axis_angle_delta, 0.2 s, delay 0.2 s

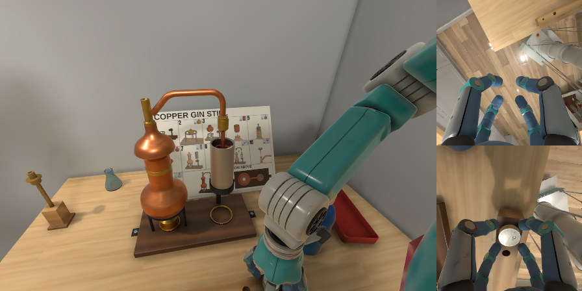R 212 -251 64, -1 -1 -100, -38 93 -1, 45, tips 0 -30 122, 28 0 123, 0 29 122, -28 0 122. L 403 226 500, 1 0 -100, -17 -99 -1, 32, tips 0 23 123, 22 0 123, 0 -23 123, -23 0 123. Base. Head -40 30. Camera 145 -58 472, 66 -56 -50, -64 -77 0

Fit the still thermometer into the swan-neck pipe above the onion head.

right position: 0.0 0.0 -0.3; rotation: 0.41 -0.82 0.40 0.1; gripper: 4.5; thumb: 0.0 0.0 0.1; index: 0.2 0.0 0.1; middle: 0.0 0.1 0.1; ring: -0.2 0.0 0.1
left gripper: 3.2; thumb: 0.0 0.0 0.0; index: 0.0 0.0 0.0; middle: 0.0 0.0 0.0; ring: 0.0 0.0 0.0
base: 0.0 0.0 0.0
